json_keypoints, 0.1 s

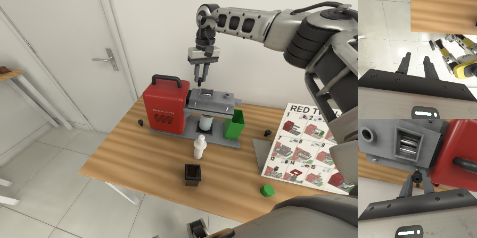R 571 -252 263, 0 0 -100, 4 100 0, 24. L 380 300 356, 0 0 -100, -64 -76 0, 34. Base. Head -16 45. Camera 118 -23 512, 68 -20 -71, -28 -96 0
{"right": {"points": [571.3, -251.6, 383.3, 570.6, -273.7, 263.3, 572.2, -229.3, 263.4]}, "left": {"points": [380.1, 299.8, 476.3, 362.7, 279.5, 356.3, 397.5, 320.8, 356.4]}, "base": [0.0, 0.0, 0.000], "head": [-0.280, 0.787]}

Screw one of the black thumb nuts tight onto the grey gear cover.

{"right": {"points": [570.3, -251.5, 381.3, 570.1, -261.3, 261.3, 570.7, -241.3, 261.4]}, "left": {"points": [380.0, 299.9, 476.3, 362.6, 279.6, 356.3, 397.5, 320.9, 356.4]}}
